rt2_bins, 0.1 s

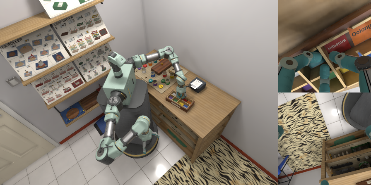R 298 -400 259, 0 0 -100, 0 100 0, 142, tips 0 -82 147, 71 41 147, -71 41 147. L 509 165 52, 5 -5 -100, 86 -51 7, 16, tips 0 17 146, 12 -8 146, -14 -8 146. Base. Camera 486 -814 1306, -24 60 -76, 97 21 -14

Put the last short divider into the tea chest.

0 128 128 128 128 128 128 0 128 128 128 128 128 128 128 128 128 127 131 137 128 128 130 217 128 128 128 128 128 128 128 128 128 128 128 128
